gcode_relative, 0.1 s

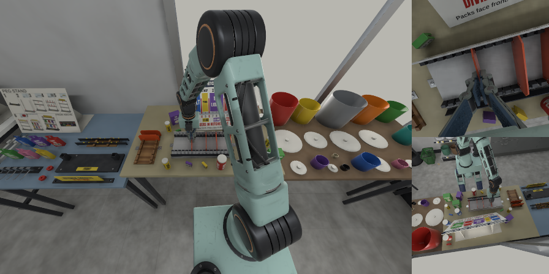R 480 177 857, 0 0 -100, -6 -100 0, 2. Base. Camera -5 130 1476, 62 -4 -78, -7 -100 0

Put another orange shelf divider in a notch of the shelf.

G91 G1 X0.0 Y0.0 Z0.0 A0.0 B0.0 C0.0 S0.0
